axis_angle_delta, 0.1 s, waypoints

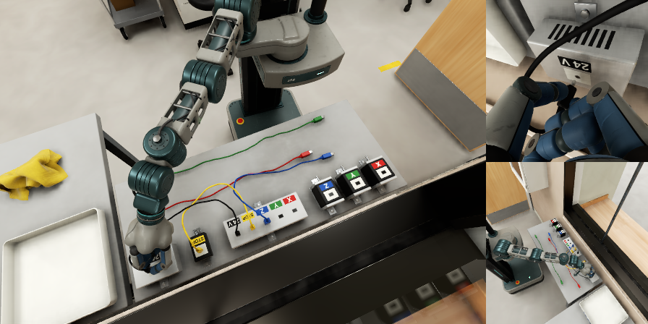R 645 -580 84, 59 -39 -71, 64 76 11, 7, tips 0 -11 158, -17 0 122, 0 15 156, 23 0 94. Base. Camera 692 -316 717, -38 7 -92, 27 96 -4

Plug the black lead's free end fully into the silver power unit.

position: 0.0 0.1 -0.4; rotation: 0.81 0.52 -0.28 0.3; gripper: 0.0; thumb: 0.0 2.0 -1.2; index: -0.8 0.0 -1.4; middle: 0.0 -2.4 -1.5; ring: 0.1 0.0 0.4
base: 0.0 0.0 0.0
